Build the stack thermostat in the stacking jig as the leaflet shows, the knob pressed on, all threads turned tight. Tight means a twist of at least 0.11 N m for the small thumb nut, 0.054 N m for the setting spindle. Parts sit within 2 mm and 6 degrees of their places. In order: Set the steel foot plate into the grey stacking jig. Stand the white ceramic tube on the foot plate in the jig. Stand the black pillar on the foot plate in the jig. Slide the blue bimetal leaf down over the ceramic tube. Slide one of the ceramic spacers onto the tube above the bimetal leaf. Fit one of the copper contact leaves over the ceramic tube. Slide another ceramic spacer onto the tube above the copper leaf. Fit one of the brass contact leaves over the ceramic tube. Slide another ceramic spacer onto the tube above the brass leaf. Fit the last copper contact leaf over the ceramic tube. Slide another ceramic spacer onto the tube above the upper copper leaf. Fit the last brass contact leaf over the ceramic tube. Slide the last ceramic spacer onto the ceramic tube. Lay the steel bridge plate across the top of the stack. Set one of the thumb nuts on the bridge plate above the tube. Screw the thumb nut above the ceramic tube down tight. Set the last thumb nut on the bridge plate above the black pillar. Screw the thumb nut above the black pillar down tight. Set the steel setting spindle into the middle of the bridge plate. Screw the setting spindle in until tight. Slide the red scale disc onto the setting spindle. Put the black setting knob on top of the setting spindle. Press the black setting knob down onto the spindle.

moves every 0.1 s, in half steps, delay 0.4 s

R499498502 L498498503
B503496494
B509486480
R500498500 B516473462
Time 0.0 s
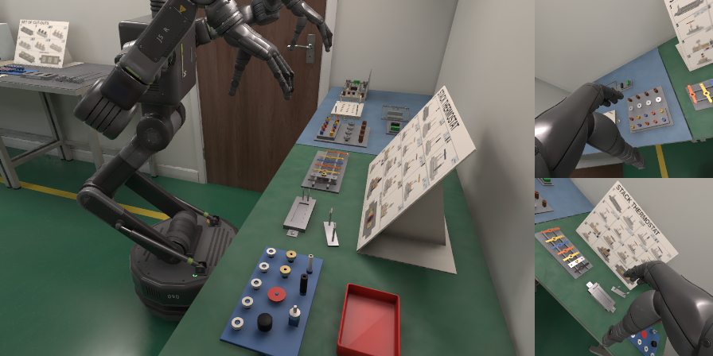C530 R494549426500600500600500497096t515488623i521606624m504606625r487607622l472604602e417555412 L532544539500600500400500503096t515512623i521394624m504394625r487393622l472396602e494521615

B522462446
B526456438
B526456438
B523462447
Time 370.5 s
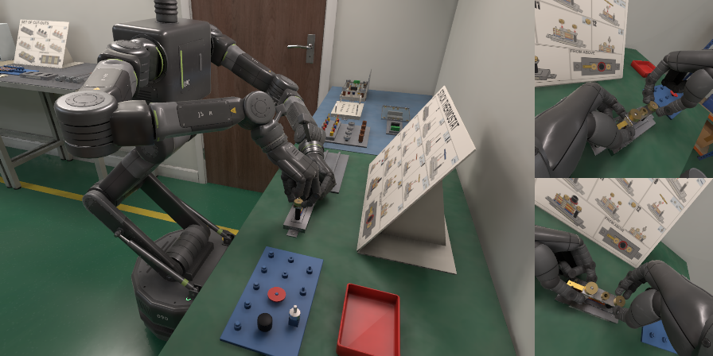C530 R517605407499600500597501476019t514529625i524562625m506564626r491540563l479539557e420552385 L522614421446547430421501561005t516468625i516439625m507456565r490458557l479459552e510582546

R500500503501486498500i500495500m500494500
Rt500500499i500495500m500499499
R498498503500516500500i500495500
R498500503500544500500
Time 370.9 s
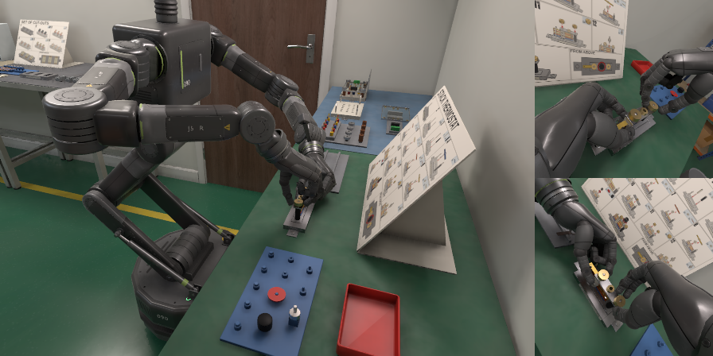C530 R517605407499600500597500523015t515532625i524561625m507562626r490540565l479539559e418551385 L522614421446547430421500561005t516468625i516439625m507456565r490458557l479459552e510582546

R498500503500568500500t500507499i499499499m500496499
R499498502500578500500t501512498i499498499m500494499r500500497l501501498
R499498502498580499500t502514497i499496498m499493498
R499498502498580499500r500500497l501500497
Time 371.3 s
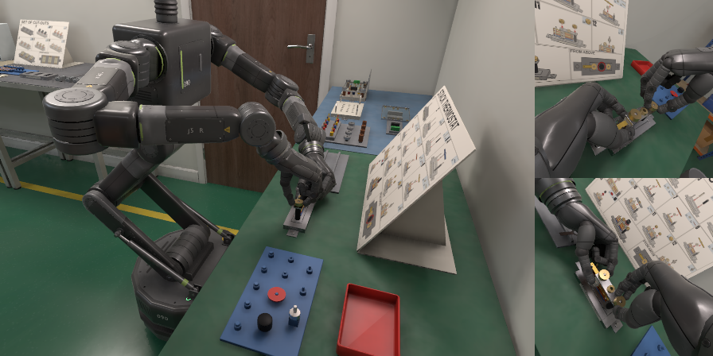C530 R517606407499600501598500518014t515530624i524558626m507561625r490540566l479539560e418551385 L522614421446547430421500561005t516468625i516439625m507456565r490458557l479459552e510582546

R500498503500580500500i499495498r500500497l501500498e544506507
R502498501500580500500m500493497l500500498
R500498503500564500500r500500497l500500498
R499498502500536500500
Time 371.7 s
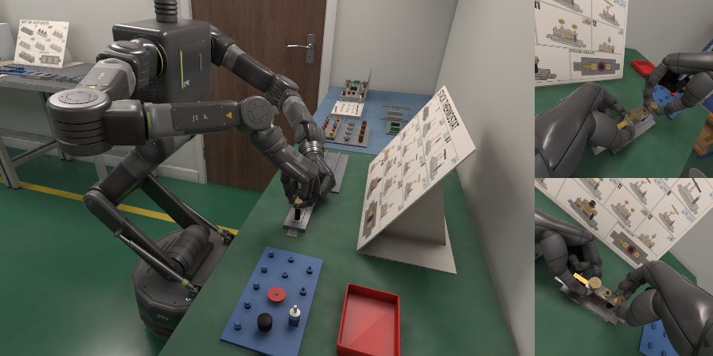C530 R517606407500600500593500463011t515533625i524558625m506561626r490540563l479540557e421552385 L522614421446547430421501561005t516468625i516439625m507456565r490458557l479459552e510582545

Rr500501497l500501498
R499498502500502500500t501508498i499497499m500495498l500501498
Rr500501498l500501498
Rr500501498l500501498
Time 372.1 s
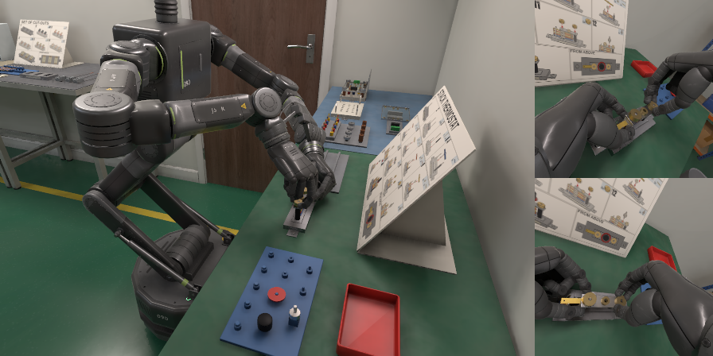C530 R517606407500600501570500429011t515533625i524558625m506560626r490540560l479540555e429553387 L522614421446547430421500561005t516468625i516439625m507456565r490458557l479459552e510582545

Rr500501499
hold
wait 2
R499500502
hold
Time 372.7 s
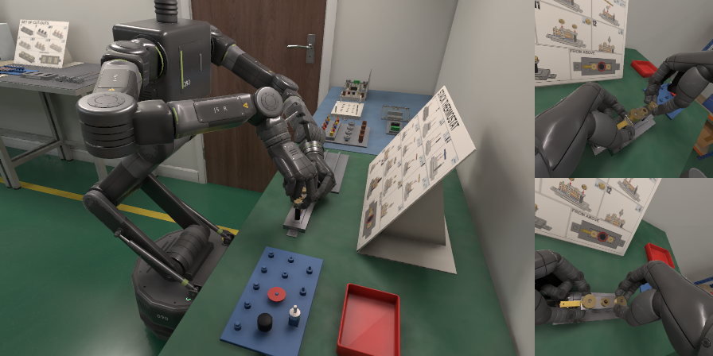C530 R517606407501600501569500428011t515533625i524558625m506560626r490542557l478541551e430554387 L522614421446547430421501561005t516468625i516439625m507456565r490458557l479459552e510582545

hold
R499498502t501504499i500498499m500498499
R499496502500494500500t499500500i500499500m500499500
R499494502500462500500t500499500i500501500m500501500
R497494500500424500500t500499500i500502500m500502500
R497494500500402500500t500498500i500503500m500502500
R497494500500398500500t500497500i500503500m500503500
R500496503500402500500t500496500i499505500m500504500r500498502l500499501e469486495
R500498503501406498500t500498500i499505500r500498506l501498505
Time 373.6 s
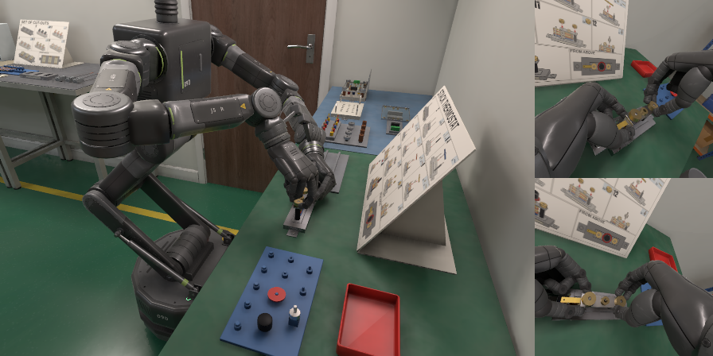C530 R517606407500600501579501439014t515531625i524559625m506562626r490542557l478541551e428553386 L522614421446547430421500561005t516468625i516439625m507456565r490458557l479459552e510582545

R500498503500428497500t500508499i500495500m500494499r500499509l501498508
R500498500500460497500t500508499i500495500m500494499
R499498502t500507500i500494500m500494500
Rt501500500i500494500m500500499
